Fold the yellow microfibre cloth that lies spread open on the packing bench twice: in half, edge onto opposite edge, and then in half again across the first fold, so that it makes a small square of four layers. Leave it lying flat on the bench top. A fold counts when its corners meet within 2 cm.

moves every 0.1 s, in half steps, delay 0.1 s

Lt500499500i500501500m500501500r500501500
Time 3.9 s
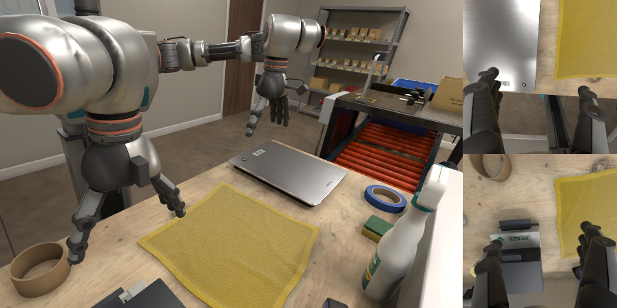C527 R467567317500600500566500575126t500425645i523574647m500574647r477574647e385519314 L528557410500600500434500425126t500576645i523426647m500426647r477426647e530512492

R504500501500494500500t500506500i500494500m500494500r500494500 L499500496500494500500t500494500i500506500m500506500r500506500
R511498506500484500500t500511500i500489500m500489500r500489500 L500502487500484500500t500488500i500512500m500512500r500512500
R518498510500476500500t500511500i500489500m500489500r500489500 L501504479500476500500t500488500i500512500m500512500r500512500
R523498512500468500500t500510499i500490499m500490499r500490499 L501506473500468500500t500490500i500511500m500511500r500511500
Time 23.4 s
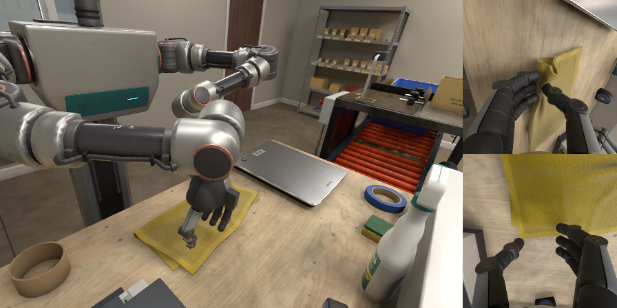C527 R493592341491599506553500585054t500464645i523535647m500535646r477535647e415537332 L494601403541585467567447447007t500512645i523491646m500487648r477490646e528523474

R500500500
hold
R500502500
R502516494502500501500
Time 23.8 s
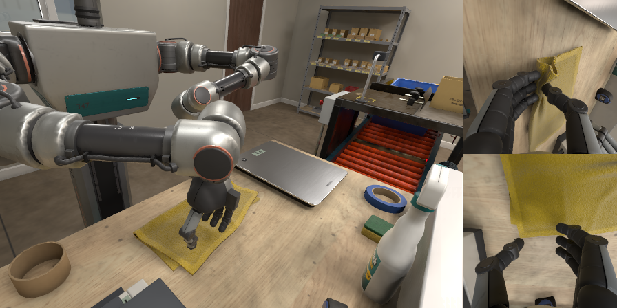C527 R493592341491599505553500585054t500464645i523535647m500535647r477535647e415537333 L494601403541585467567447447007t500512645i523491646m500487648r477490646e528523474

R499530489
R499540489504498501500
R499546489504498501500
R500542494
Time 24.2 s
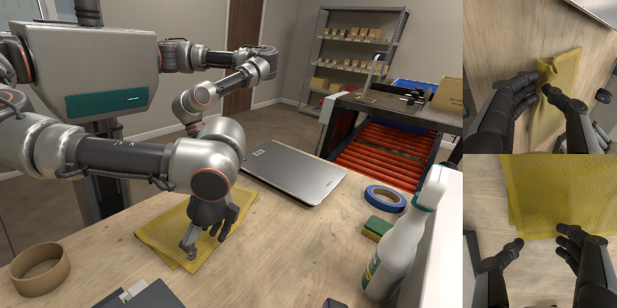C527 R493599339490599508552499585054t500464645i523535647m500535646r477535647e415540333 L494601403541585467567447447007t500512645i523491646m500487648r477490646e528523474

R499534497
R499522497500500500500
R501514498
R500508500
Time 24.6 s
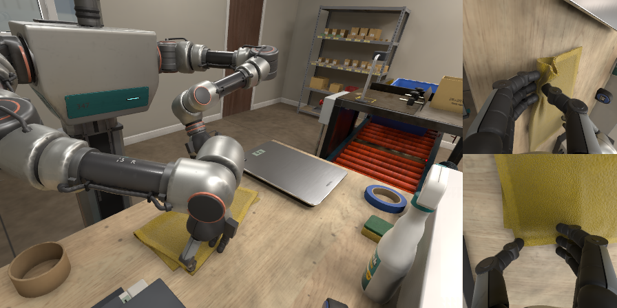C527 R493605338490599508552498585054t500464645i523535647m500535646r477535646e416543334 L494601403541585467567447447007t500512645i523491646m500487648r477490646e528523474

hold
hold
R502506501t500503500i500497500m500497500r500498500
R503506503t500505500i500495500m500495500r500495500
R502506505
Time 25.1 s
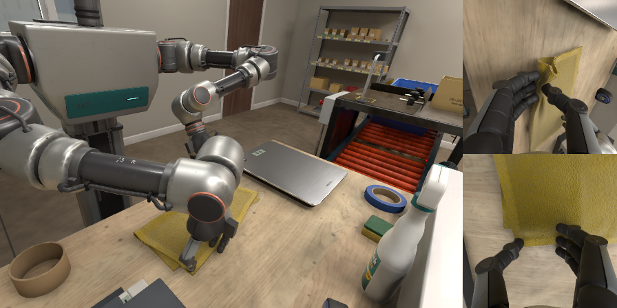C527 R493605338490599508552498585053t500464645i523534647m500534646r477534646e416544335 L494601403541585467567447447007t500512645i523491646m500487648r477490646e528523474

R502506505t500505500i500495500m500495500r500496500
R502506505t500505500i500495500m500495500r500495500
R502506505t500505500i500495500m500495500
R504506506t500506500i500495500m500495500r500496500
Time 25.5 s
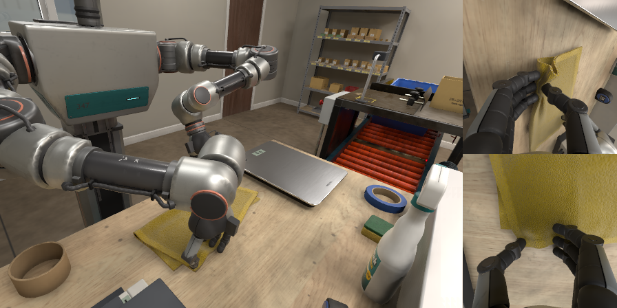C527 R493605339490599508552498585044t500468645i523529647m500529646r477529646e416544335 L494601403541585467567447447007t500512645i523491646m500487648r477490646e528523474

R504506506t500506500i500495500m500495500r500496501
R502506505499500502500t500506500i500495500m500495500r500496501
R502506505t500506499i500495500m500495500r500496500
R503506503t500506500i500495500m500495500r500495500
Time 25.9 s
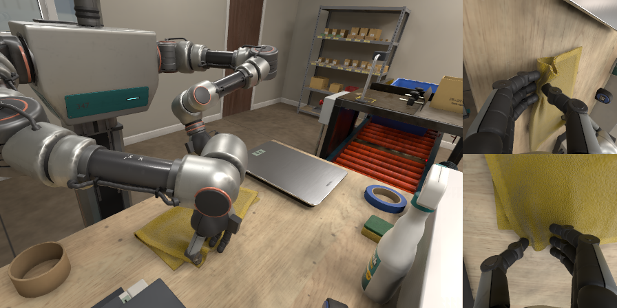C527 R494605341490599508552499585033t500473645i523524647m500523646r477523646e417543336 L494601403541585467567447447007t500512645i523491646m500487648r477490646e528523474

R503506503t500506500i500495500m500496500r500496500
R503506503i500495500m500496500r500496500
R502506505t500505500i500495500m500496500r500496500
R502506505t500505500i500495500m500496501r500496501
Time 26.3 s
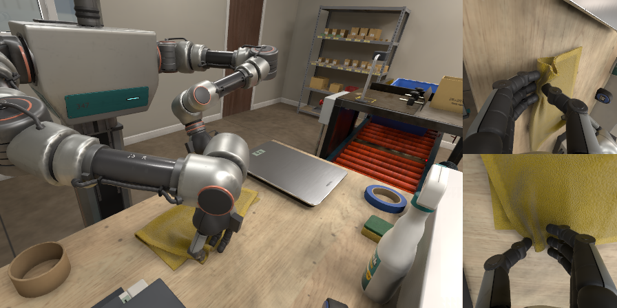C527 R495605342490599508552499585023t500478645i523519647m500519646r477519646e418543337 L494601403541585467567447447007t500512645i523491646m500487648r477490646e528523474

R502504505497500501500t500505500i500495500m500496501
R502504505t500505500i500495500m500496500r500497501
R502506505t500505500i500494500m500494500r500496500
Rt500505500r500496501
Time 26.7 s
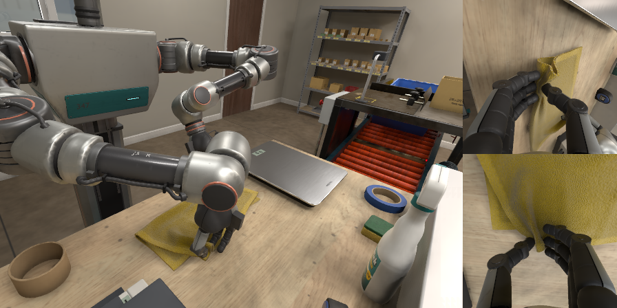C527 R496605343489599507552500585013t500483645i523514647m500514647r477514646e419543337 L494601403541585467567447447007t500512645i523491646m500487648r477490646e528523474

Rt500503500i500499500m500499500r500499501
Rt500512495i500493497m500494497r500495498
Rt500522489i500487495m500488495r500489496
Rt500524487i500486494m500487495r500487495
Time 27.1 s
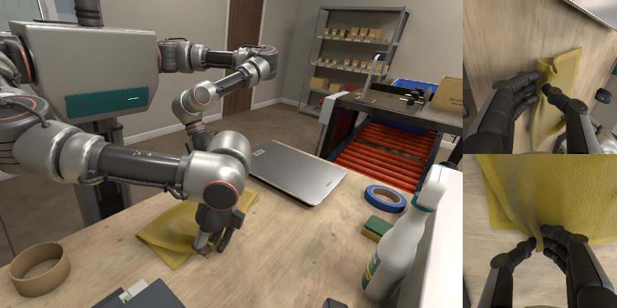C527 R496605343489599507552500585004t500488644i523509646m500510646r477510646e419543338 L494601403541585467567447447007t500512645i523491646m500487648r477490646e528523474

Rt500519490i500491497m500488496r500492497
Rt500516491i500496498m500488496r500497499
Rt500513494i500499500m500489497r500501501
Rt500510496i500501501m500490498r500503502
Rt500508497i500502501m500492498r500504502
R500498500t500506497i500502501
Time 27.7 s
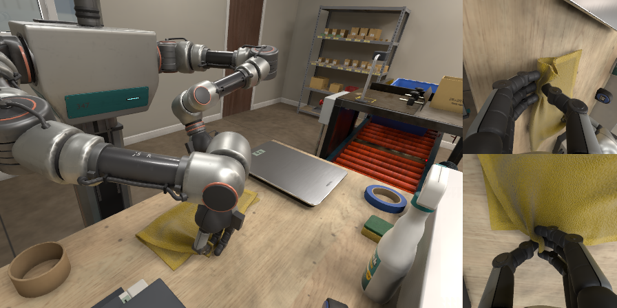C527 R496605343489599507552500585003t500491644i523501644m500512646r477502643e419543338 L494601403541585467567447447007t500512645i523491646m500487648r477490646e528523474

R499492502t500505498i500502501m500493498r500504501
R497482503t500503499i500503502m500494499r500503502
R490472505499504497500t500501500i500503502m500495500r500504502
R484468505496510494500m500495499
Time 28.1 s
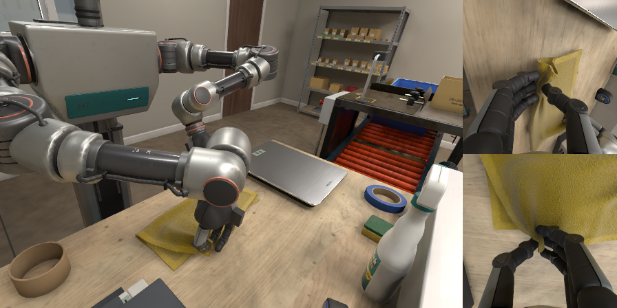C527 R495603343489599507553500585004t500490644i523504645m500512647r477506645e419542337 L494601403541585467567447447007t500512645i523491646m500487648r477490646e528523474

R477470505496512494500
R475476506496510494500
R475482504496510494500t500502499m500496499
R478486503498510495500
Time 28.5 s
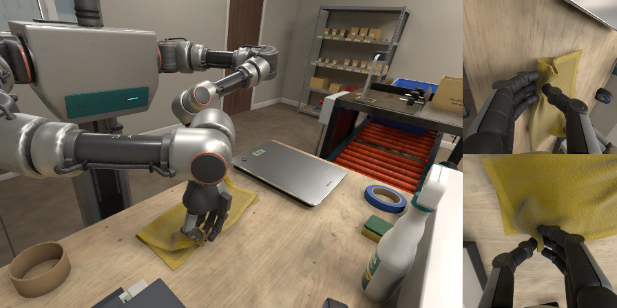C527 R490597345495600503559500580004t500489645i523506646m500511647r477508646e412540331 L494601403541585467567447447007t500512645i523491646m500487648r477490646e529523474

R480488504499508497500t500501499i500501500
R487492502
R496498501500502500500
Rt500502500
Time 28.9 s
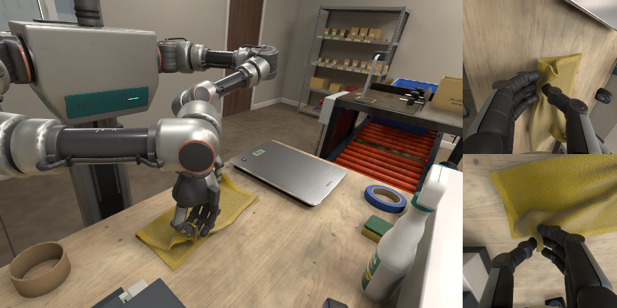C527 R487594345497600502563500577005t500488645i523506646m500511648r477508646e407540327 L494601403541585467567447447007t500512645i523491646m500487648r477490646e529523474

hold
Rt500502500
Rm500497499
R500502500501500503500
R499512502506500506500
R497520501511500512500
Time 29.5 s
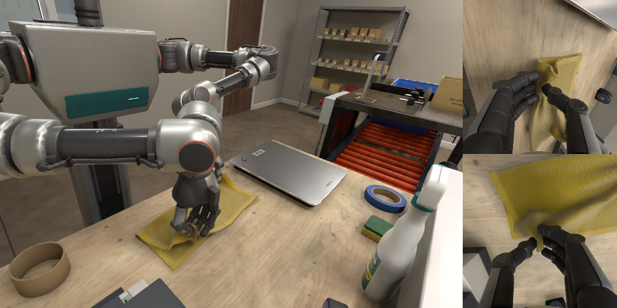C527 R487595345496600503564500577005t500488645i523507646m500511648r477508646e408540327 L494601403541585467567447447007t500512645i523491646m500487648r477490646e528523474

R498526499515500518500
R501528498515500518500
R504526495510500514500
R505522491506500508500
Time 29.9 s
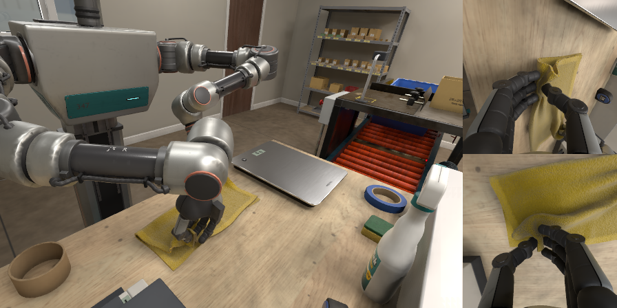C527 R486600345485598513564500577005t500489645i523507646m500511648r477508646e412543331 L494601403541585467567447447007t500512645i523491646m500487648r477490646e528523474

R506516489
R505508491
hold
hold
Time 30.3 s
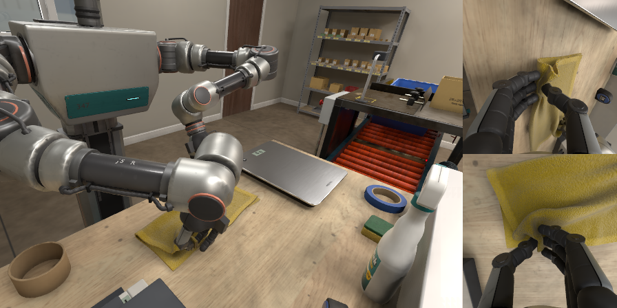C527 R487603343481597516564500577005t500489645i523507646m500511648r477508646e415544334 L494601403541585467567447447007t500512645i523491646m500487648r477490646e528523474

hold
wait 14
R499502497t500501499i500501500r500501500
R497502497t500494500i500508501m500504499r500508501
R496500494t500482500i500520501m500516499r500519501
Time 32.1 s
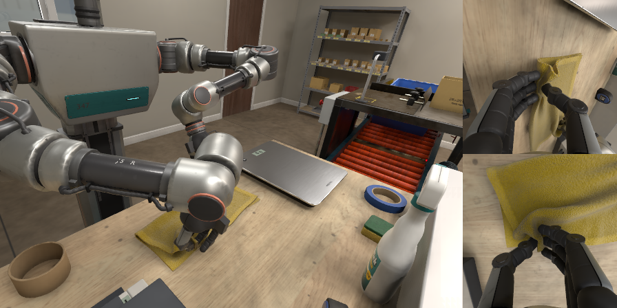C527 R487603343482597515564500577005t500489645i523507646m500511648r477509646e415544334 L494601403541585467567447447007t500512645i523491646m500487648r477490646e528523474

R496500494501500498500t500476500i500521500m500522499r500520500
R495500496i500520500m500520500r500520500
R497500497t500487499i500514499
R498500495
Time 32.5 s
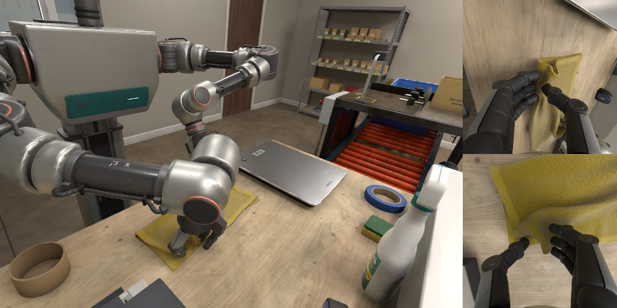C527 R486603342482597515564499577041t500470646i523526647m500529647r477527647e414544333 L494601403541585467567447447007t500512645i523491646m500487648r477490646e528523474

R496500494498500499500
R495500496499500497500i500502500
R495500496t500499500
R495500496
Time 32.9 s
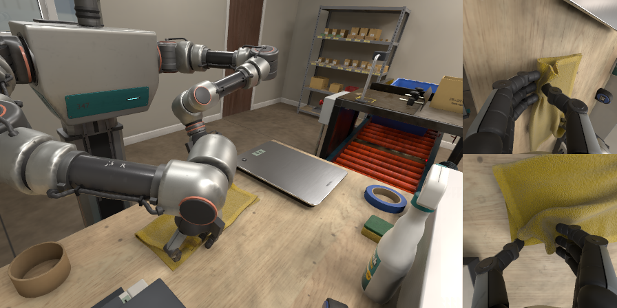C527 R485603341483597515564499577053t500464645i523535646m500534647r477534647e412544331 L494601403541585467567447447007t500512645i523491646m500487648r477490646e529523474

R498500495
R498502495
R496502494
R496500494499500497500
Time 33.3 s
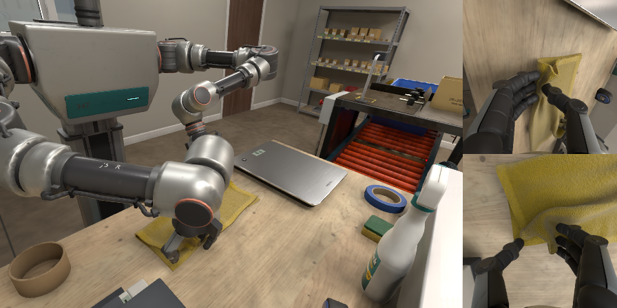C527 R485604340483597515564499577053t500464645i523535646m500534647r477534647e411544331 L494601403541585467567447447007t500512645i523491646m500487648r477490646e528523474

R496500494
R495500496
R497500497
hold
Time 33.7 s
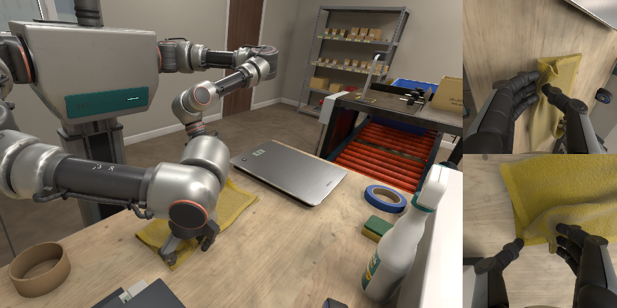C527 R484604339485598514564499577054t500464645i523535646m500535647r477534647e410545329 L494601403541585467567447447007t500512645i523491646m500487648r477490646e528523474

hold
Rm500500499
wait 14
R501498503501500498500t500503500i500497500m500498500r500497499
R503494503t500508500i500492500m500492500r500491499
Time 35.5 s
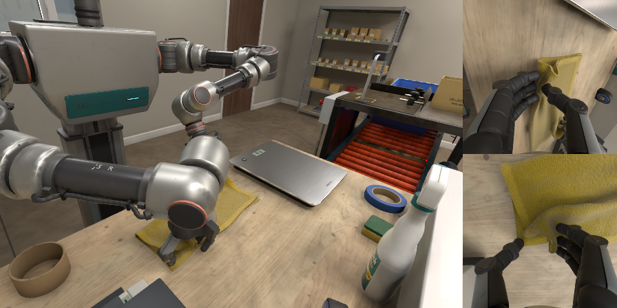C527 R484604339485598515564498577054t500464645i523535646m500535646r477534647e409544329 L494601403541585467567447447007t500512645i523491646m500487648r477490646e528523474

R503492503498500499500t500512500i500488500m500488500r500488500
R502492505t500512500i500488500m500489500r500488500
R504494506499500497500t500512500i500488500m500489500r500489500
R504496506t500512500i500488500m500489500r500488500
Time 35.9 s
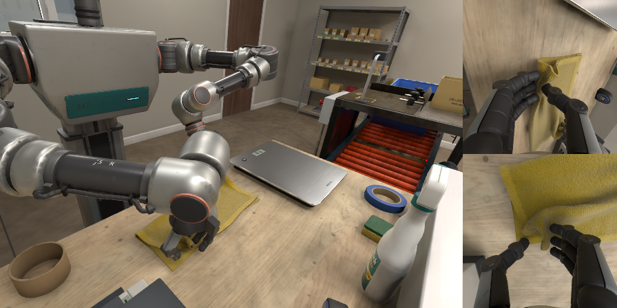C527 R484602340486598514564499577033t500474645i523524647m500524646r477523646e410544329 L494601403541585467567447447007t500512645i523491646m500487648r477490646e528523474

R503498503t500512500i500489500m500489500r500490500
R503500503t500504499i500498500m500498500r500498500
R504500506498500499500t500514495i500493498m500493498r500493498
R504500506t500503500i500497500m500496500r500497500
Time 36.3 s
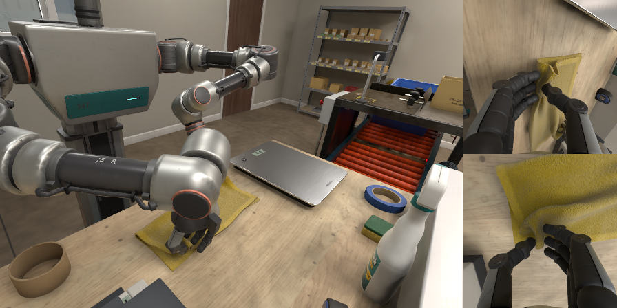C527 R485602340487598513564498577014t500484645i523514647m500516646r477514646e410544329 L494601403541585467567447447007t500512645i523491646m500487648r477490646e528523474

R502500505t500508497i500495498m500495498r500495498
R503500503499500497500t500516492i500490496m500491496r500491496
R505500504t500523487i500487494m500486494r500487494
R502500505t500518491i500490497m500488496r500491497
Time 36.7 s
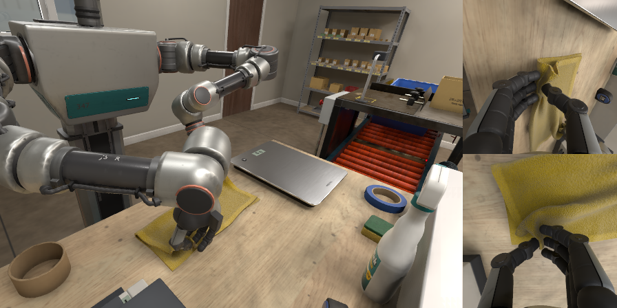C527 R486602342488599512563498577003t500493642i523507644m500513645r477506644e410543330 L494601403541585467567447447007t500512645i523491646m500487648r477490646e528523474

R502500505t500513494i500496499m500488497r500497500
R505500504t500509496m500488497r500501502
R505500504499500497500t500506497i500501501m500489497r500503502
R503500503t500503499i500502502m500491498r500504502
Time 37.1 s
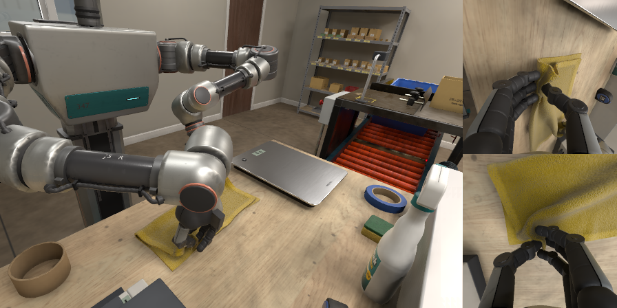C527 R487602343488599512563498577002t500495642i523502643m500515647r477501643e411544330 L494601403541585467567447447007t500512645i523491646m500487648r477490646e528523474

R501500503t500501500i500503502m500492498r500504502
Rt500499501i500504502m500493499r500504502
R500504500501500498500t500499501r500503502
R500508500503502497500t500498501m500494498
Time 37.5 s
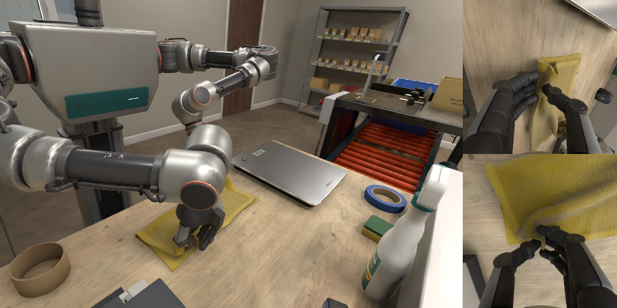C527 R487602343489599512563498577004t500493643i523505645m500514648r477505645e411544330 L494601403541585467567447447007t500512645i523491646m500487648r477490646e528523474

R498510499505502498500i500502501m500495498r500502501
R498508499505500498500
R500508500503500497500t500499501
R500508500503500497500m500496499
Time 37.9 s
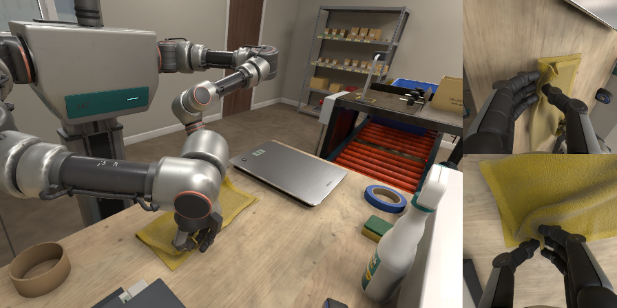C527 R487604343491599515564494577004t500491644i523507646m500513647r477507646e409545329 L494601403541585467567447447007t500512645i523491646m500487648r477490646e528523474

R500506500t500499501
Rm500497499
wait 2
R497504497t500497501i500503501m500500499r500503501
R496502494t500488501i500513501m500509500r500513501
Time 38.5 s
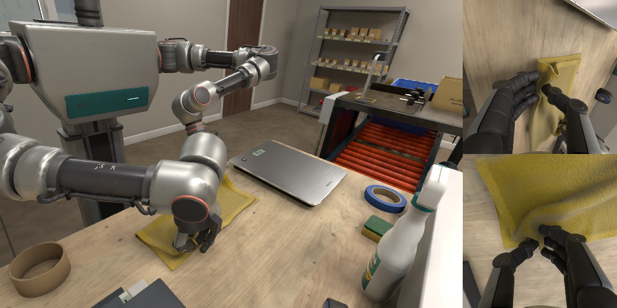C527 R487604343493598516564492577005t500490645i523507646m500513647r477507646e409546329 L494601403541585467567447447007t500512645i523491646m500487648r477490646e528523474

R496502494t500477501i500520501m500519500r500520501
R496502494t500475500i500524500m500520500r500524500
R496502494497500501500t500477499i500518499m500519499
R496502494t500481498i500511499m500515498
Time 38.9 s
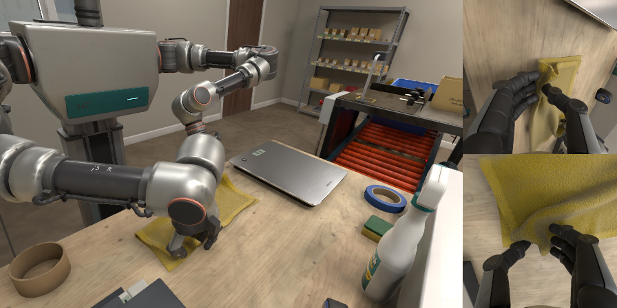C527 R486604342493598516564493577039t500472645i523527647m500529647r477527647e408546328 L494601403541585467567447447007t500512645i523491646m500487648r477490646e528523474

R498500495t500485499i500505500m500508500
R498500495t500489499m500501500r500502500
R496500494499500502500t500496500i500500501m500500501r500499500
R495500496t500509500i500496499m500496500r500496499
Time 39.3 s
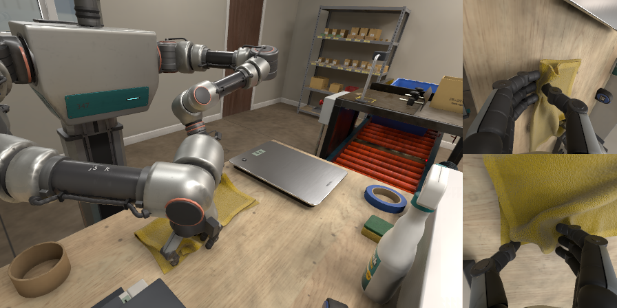C527 R485605341492599515564494577064t500457644i523535647m500538646r477534647e407546328 L494601403541585467567447447007t500512645i523491646m500487648r477490646e528523474

R497500497t500521498i500491498m500492499r500491498
R497500497498500499500t500530494i500487497m500487498r500487497
R497500497497500501500i500489498m500488498r500488498
R496500494t500513497i500492499m500491499
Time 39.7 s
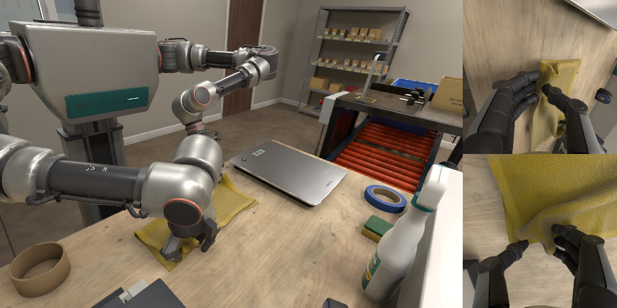C527 R485605340491599514564495577036t500476642i523525645m500529645r477525645e407546327 L494601403541585467567447447007t500512645i523491646m500487648r477490646e528523474

R498500495t500502501i500495500m500495500r500495500
R498500495t500486505i500507502m500503502r500508502
R496500494t500480505i500514502m500510502r500515502
R495500496497500501500t500482504i500514502m500511502r500515502
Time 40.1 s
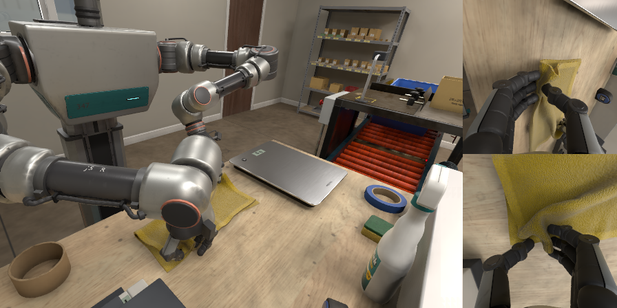C527 R484605339491599513564496577029t500479642i523523645m500525646r477522645e407546327 L494601403541585467567447447007t500512645i523491646m500487648r477490646e528523474

hold
Rm500506500
Rt500497500
Rm500504500
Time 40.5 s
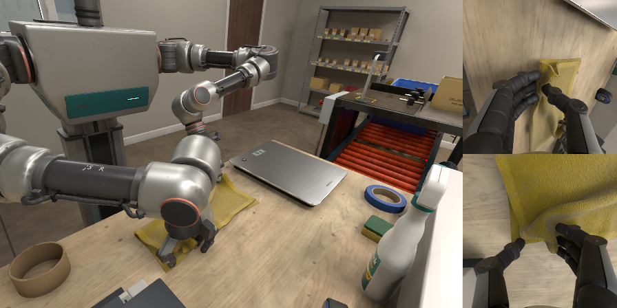C527 R483605338490599512564497577052t500465645i523534647m500534647r477534647e406545327 L494601403541585467567447447007t500512645i523491646m500487648r477490646e528523474

Rm500503500
hold
R500498500t500502500i500498500m500500499r500498500
R500486500t500507500i500493500m500493500r500493500
R502472501500498500500t500512500i500488500m500488500r500488500
R501470503503488499500t500512500i500488500m500488500r500488500
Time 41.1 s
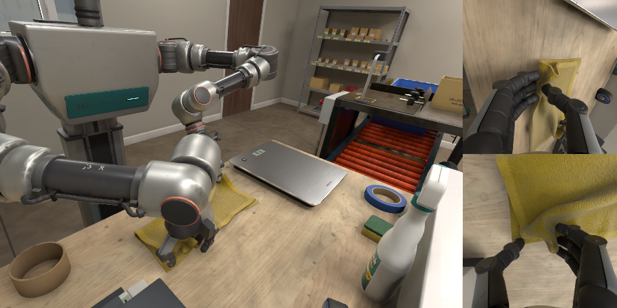C527 R483603338490599512564497577053t500465645i523533647m500536646r477533647e406545327 L494601403541585467567447447007t500512645i523491646m500487648r477490646e528523474

R501478504503476499500t500512500i500488500m500488500r500488500
R501486503503468499500t500512500i500488500m500488500r500488500
R504488501503464497500t500512500i500489500m500488500r500489500
R504488501503464497500t500505500i500494500m500490500r500495500
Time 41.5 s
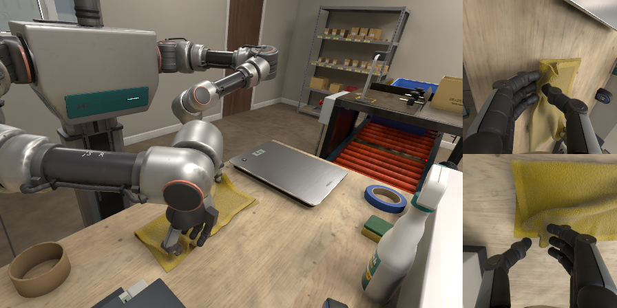C527 R484598339489599512551495586025t500479645i523519647m500521647r477519647e407542327 L494601403541585467567447447007t500512645i523491646m500487648r477490646e528523474

R501488503501464498500t500505500i500496500m500495500r500495500
R501490504501464498500t500504498i500498499m500499499r500498499
R502490505503464497500t500515494i500492497m500494498r500492497
R502490505503466497500t500502500i500499500m500499500r500499500
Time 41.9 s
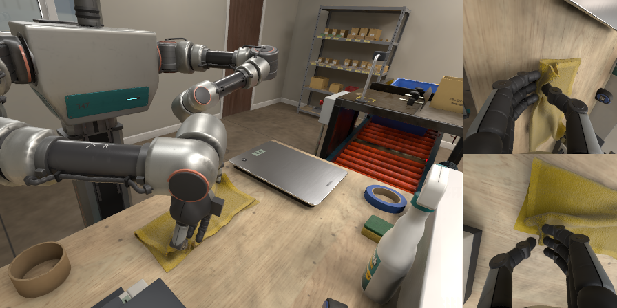C527 R484596340488599511525493596010t500486645i523512647m500513646r477512647e408540327 L494601403541585467567447447007t500512645i523491646m500487648r477490646e528523474

R502488505503466497500t500507497i500496499m500496499r500496499
R502490505503464499500t500495502i500503501m500501501r500502501
R502490507501464498500t500496502r500502501
R503492510501466496500
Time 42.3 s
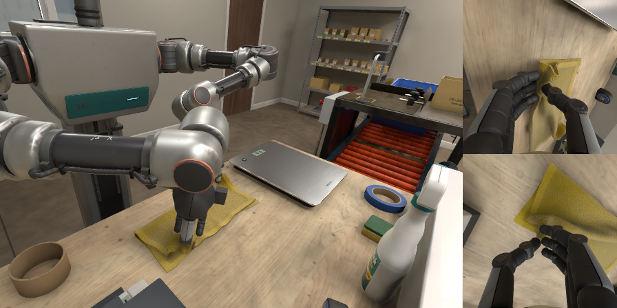C527 R485593341487599510498490599000t500492642i523509646m500510646r477509646e409539328 L494601403541585467567447447007t500512645i523491646m500487648r477490646e528523474

R503496510503466497500
R503498510503464499500
R505498510503464499500
R507498511503466497500
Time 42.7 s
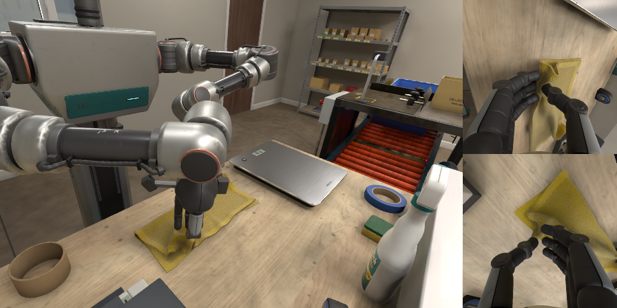C527 R485592343487599508471489595005t500488645i523511646m500511646r477511647e410537329 L494601403541585467567447447007t500512645i523491646m500487648r477490646e528523474

R504500512503466497500
R502502511501464496500
R504502512501464496500
R504500512503466497500
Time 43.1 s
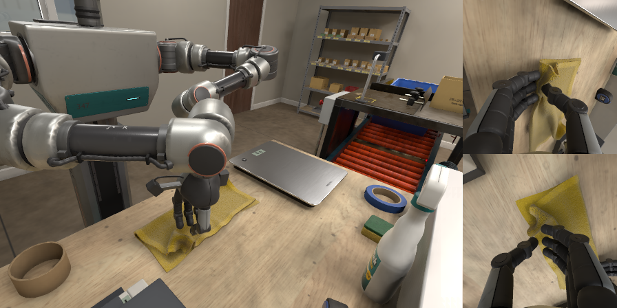C527 R486592345487599506446488584005t500488645i523511646m500511646r477511647e412537330 L494601403541585467567447447007t500512645i523491646m500487648r477490646e528523474

R502500511503466499500
R503502510503464499500
R503502510503464497500
R502502511503466497500
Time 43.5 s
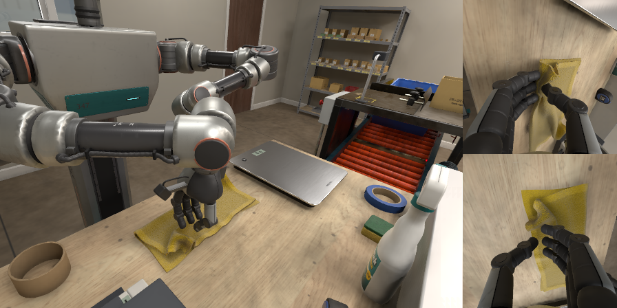C527 R487592348488599505426488566005t500488645i523511646m500511646r477511647e413537330 L494601403541585467567447447007t500512645i523491646m500487648r477490646e528523474

R502504511503466497500
R502504511501464496500
R502504511501464496500
R502502511503468499500
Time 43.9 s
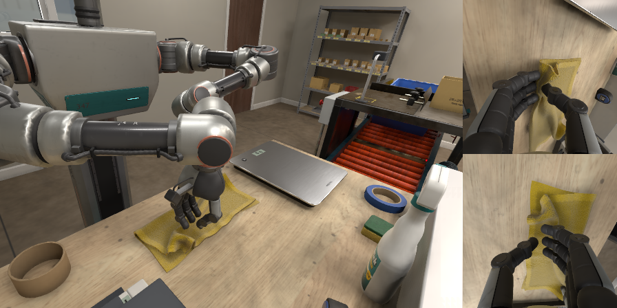C527 R488593350489599503410489543005t500488645i523511646m500511646r477511647e413537331 L494601403541585467567447447007t500512645i523491646m500487648r477490646e528523474

R502502511503472499500
R502500507503482499500
R499500502501492498500
hold
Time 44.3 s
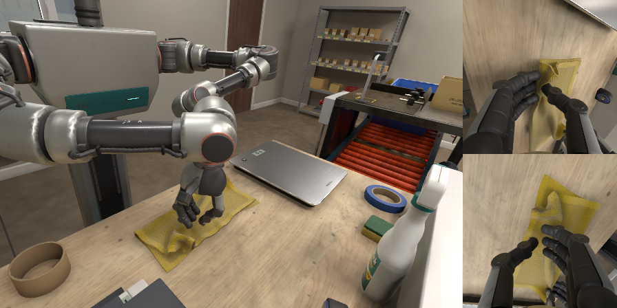C527 R488594352490599503403489524005t500488645i523511646m500511646r477511647e413537331 L494601403541585467567447447007t500512645i523491646m500487648r477490646e528523474

hold
R506510500501500503500
R510522501501500504500
R512532502500500506500
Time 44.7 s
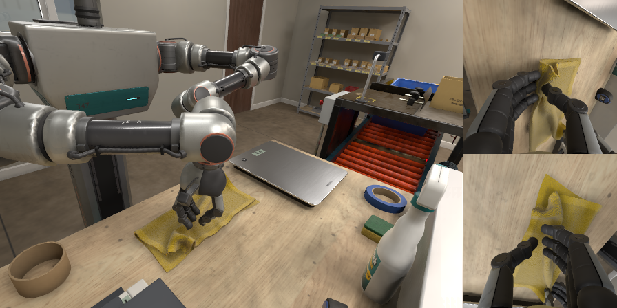C527 R488594352490599503403489522005t500488645i523511646m500511646r477511647e414538332 L494601403541585467567447447007t500512645i523491646m500487648r477490646e528523474

R510536501501500504500
R504532501501502504500
R497526501
R497518501
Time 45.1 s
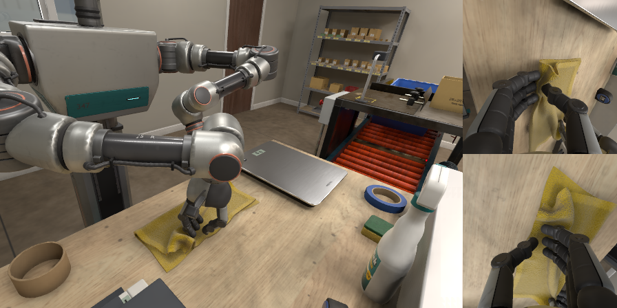C527 R490601352485599503404485523005t500488645i523511646m500511646r477511647e417541335 L494601403541585467567447447007t500512645i523491646m500487648r477490646e528523474

R497512501
R497508501t500499500
hold
hold
